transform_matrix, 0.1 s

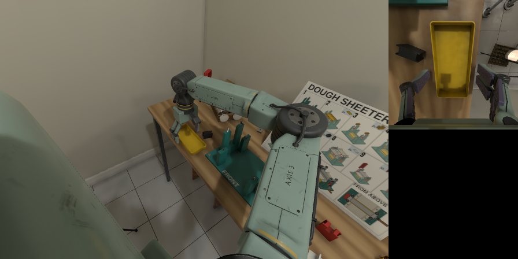R 591 418 832, 0 0 -100, -96 27 0, 98. Base. Head 41 44. Camera 218 54 1353, 55 47 -69, 65 -76 0
matrix: -0.265 -0.964 0.003 0.591 -0.964 0.265 -0.001 0.418 0.001 -0.003 -1.000 0.832; gripper: 0.098
base: 0.000 0.000 0.000
head: 0.711 0.760

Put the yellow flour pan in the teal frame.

matrix: -0.265 -0.964 0.004 0.591 -0.964 0.265 -0.002 0.418 0.001 -0.005 -1.000 0.830; gripper: 0.068
